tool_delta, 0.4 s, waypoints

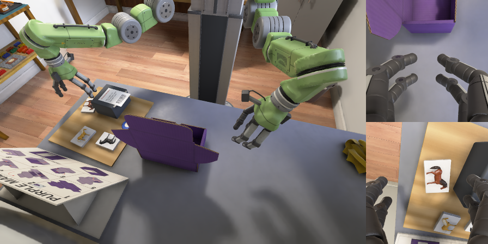R -482 550 579, 0 100 0, 100 0 -9, 121, tips 18 -68 147, 18 69 146, -18 69 146, -18 -69 147. L 155 476 296, -42 91 -2, 26 14 96, 30, tips 18 23 146, 18 -23 146, -18 -23 146, -18 23 146. Base. Camera 645, -3 81 59, 100 4 0

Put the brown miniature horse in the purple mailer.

R507496554500500497502t500499500i500501500m500499501r500499500 L500500499500500500500t500500500i500500500m500500500r500501500 B500500499
